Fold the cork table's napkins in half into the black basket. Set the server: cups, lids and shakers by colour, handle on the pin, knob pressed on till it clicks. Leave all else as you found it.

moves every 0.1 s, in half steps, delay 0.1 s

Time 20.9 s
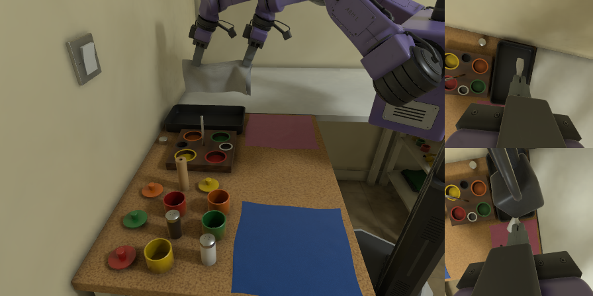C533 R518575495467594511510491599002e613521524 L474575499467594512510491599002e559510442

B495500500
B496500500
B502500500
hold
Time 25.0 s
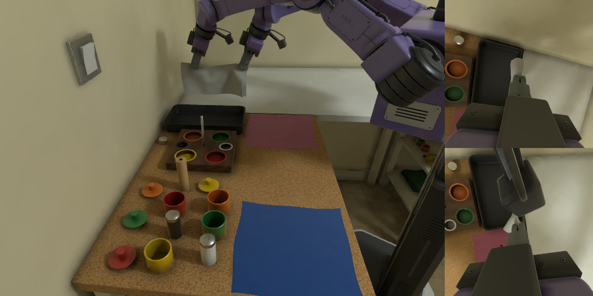C533 R514581506464588530510471595002e611523521 L470581510465589530510471595002e553517442

R484536556528498503500 L482536561528498503500
R486538558528498503500 L484538560528498503500
R490540560526498501500 L488540560526498503500
R492542554524498501500 L490542554524498503500
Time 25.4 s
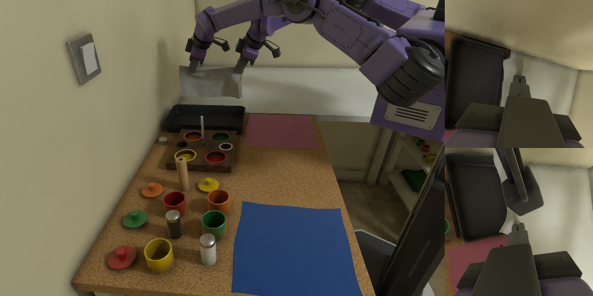C533 R511587514463583542510458590002e609526520 L467587519463583542510458590002e550523443

R493542546522498501500 L491544548522498501500
R495544534516498502500 L493544534516498502500
R497544520e492526502 L495544520510498502500
R498542506 L496540504
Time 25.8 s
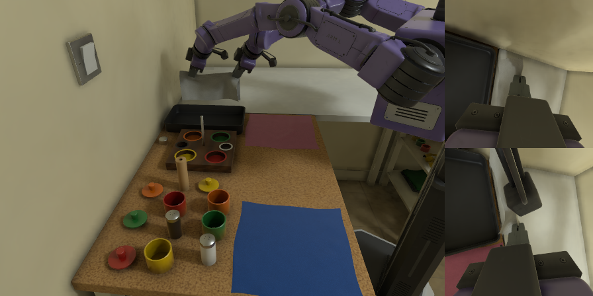C533 R510595523462576552509447584002e607530519 L466595528462576552509447584002e547533444

R500538492500500500500 L498538492500500502500
R499530478496500500500 L497530480496500500500
R497522464490500500500 L495522468490500500500
R497516456488502500500 L495516458488500500500
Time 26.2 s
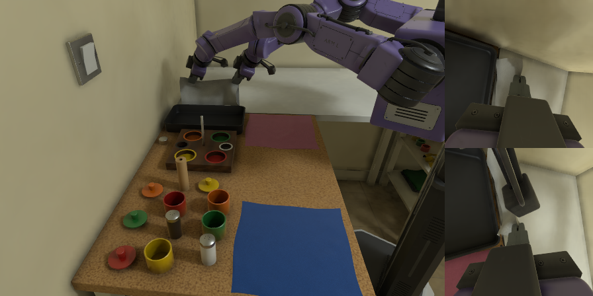C533 R509601522462576552509447584002e606533518 L465601526462576552509447584002e546534444

R497512452486502500500 L495512454486500500500
R497514452486502500500 L495512452486500500500
R497514452486500500500 L495514454486502500500
R497520456486500500500 L493520458486502500500
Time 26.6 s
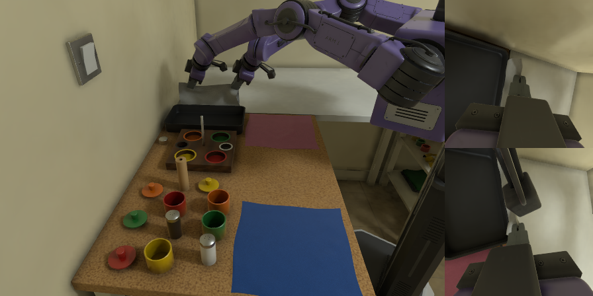C533 R509603515462580547510453588002e605534517 L465603520462580547509453588002e546531443

R497524462486500500500 L495526464486500500500
R497532468486500500500e494524500 L495532468486500500500
R497536472488500500500 L497536472488500500500
R497538476488500500500 L497538474488500500500
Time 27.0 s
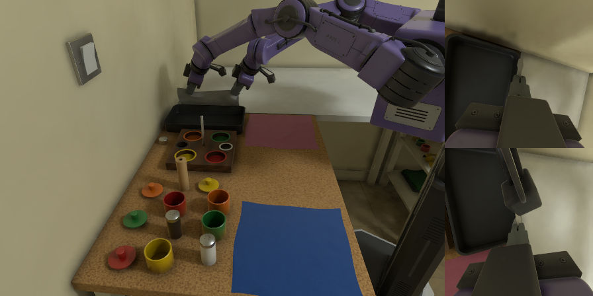C533 R508608508462583540510461591002e603538515 L464608513462583540510460591002e546531442

R497538476488500500500 L497538476488500500500
R497538474488500500500 L497538476488500500500
R497536474488502500500 L497536476488500500500
R497532472490502498500 L495534474490500500500
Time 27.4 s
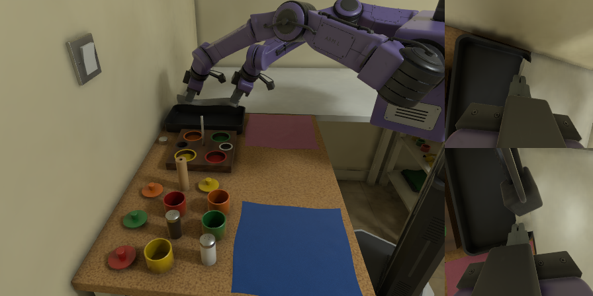C533 R507613505462586535510466593002e603541515 L464613509463586536510466593002e545533443

R497528470490500498500 L495528472490500500500
R497526468492500498500 L495526470492500500500
R499524468490500500500 L497524468492500500500
R499524468490500500500 L497524468492500500500
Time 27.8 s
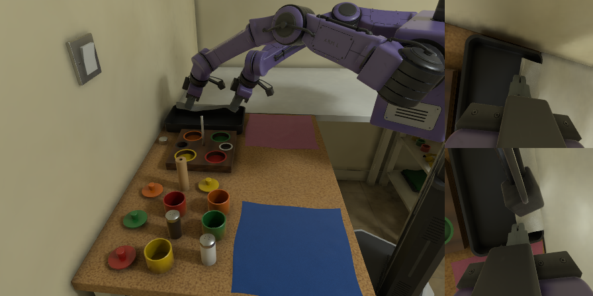C533 R507619499463588530510472595002e601545512 L463619504463588530510472595002e545535443

R497522468490500500500 L497524468490500500500
R497522468492500498500 L495524468490500498500
R497522468492500498500 L495524468490500498500
R497522468492500500500 L495522468492500498500
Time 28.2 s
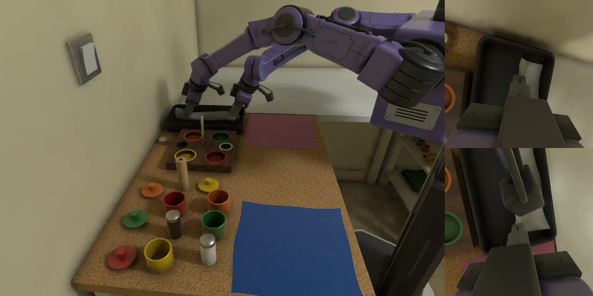C533 R506623494464590526510477597002e600548509 L462623499463589526510477597002e544536443

R497524466490500500500e494526488 L497522468492500500500
R497522468490500500500 L497522468492500500500
R497520470492500500500 L497520470492500500500
R497516478494500500500 L495516476492500500500
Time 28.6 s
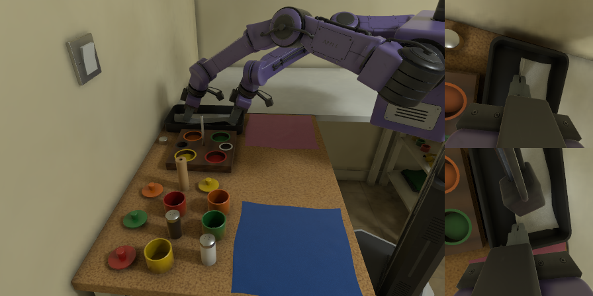C533 R506627488464591521510482598002e599552507 L462627494464591521510481598002e543536442

R497512482 L497512482
L498508490
R500502496498500500500
hold
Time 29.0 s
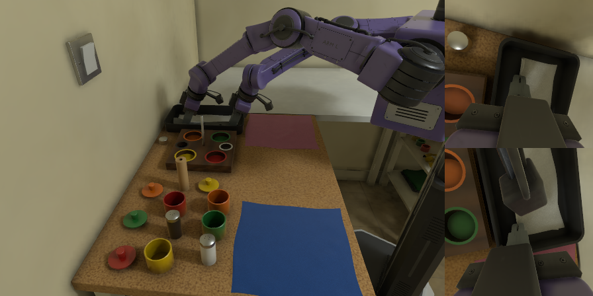C533 R505629486464591519511484598002e599553505 L461628491464591519510484598002e543536442

L500504500
hold
hold
hold
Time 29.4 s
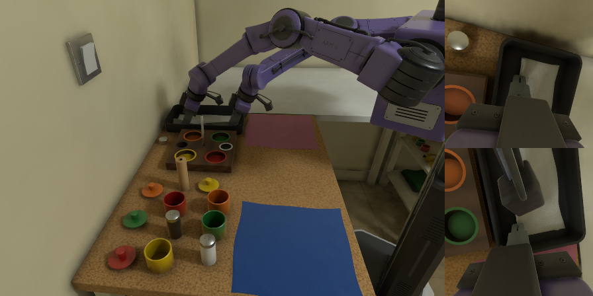C533 R505629486464591518510484598002e599553506 L461629490464591519510484598002e543537442

R502498498500500500515 L500498500500500500515
R500498498
R500498498 L500498498
R500496498 L500496498
R502494496 L502494496
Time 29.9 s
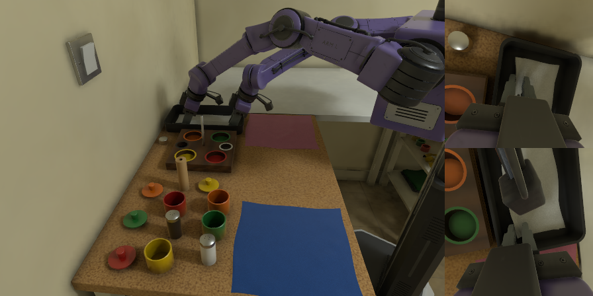C533 R505629486464591518510484598017e599553506 L461629490464591519510484598017e543536442

R502490496 L502490496
R504482494 L506482494498500500500
R508472492498500500503 L508472492498500498503
R514458490496500498500 L514458490496500498500
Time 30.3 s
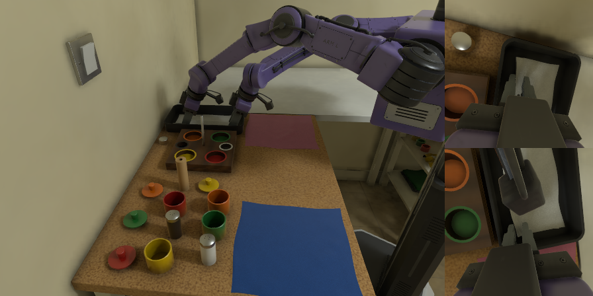C533 R506627485464591518510484598017e599551506 L462627490464591518510484598018e544533442

R520448487496502498505 L520448487496500498505
R528438491494502496500e511454530 L528438489494502498500
R538436493492500496507e515452542 L536434493492502496507
R550432499490500494500e524446553 L550432499490502492500
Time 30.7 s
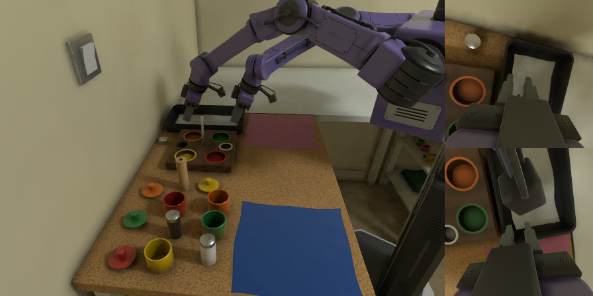C533 R508620483465592517511486598025e600545509 L464620488465592517511486598025e546527441

R560432502488500492508e530444559 L560432504488500490508
R570432506488502490500e536444561 L570432506486500490500
R574432508488500488507e542446561 L574434506486500490507
R574434508488500488500e544452557 L574436506486500490500e542450495
